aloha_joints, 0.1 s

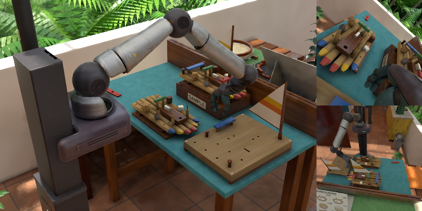R joints 3 71 -19 62 -121 -72 47, 622 -24 121, 0 0 -100, 1 100 0, 35, tips 15 22 124, 23 72 125, 7 72 125, -10 40 66, -21 39 60. Torso joints 820. Base. Camera -421 -1022 986, 51 70 -50, 80 -60 -3
[0.061, 1.232, -0.340, 1.090, -2.110, -1.258, 0.821, 0.37, 0.015, 0.022, 0.124, 0.023, 0.072, 0.125, 0.007, 0.072, 0.125, -0.010, 0.040, 0.066, -0.021, 0.039, 0.060, 0.820, 0.000, 0.000, 0.000]

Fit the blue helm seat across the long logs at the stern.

[0.113, 1.317, -0.340, 1.013, -2.111, -1.265, 0.791, 0.37, 0.015, 0.022, 0.124, 0.023, 0.072, 0.125, 0.007, 0.072, 0.125, -0.010, 0.040, 0.066, -0.021, 0.039, 0.060, 0.820, 0.000, 0.000, 0.000]
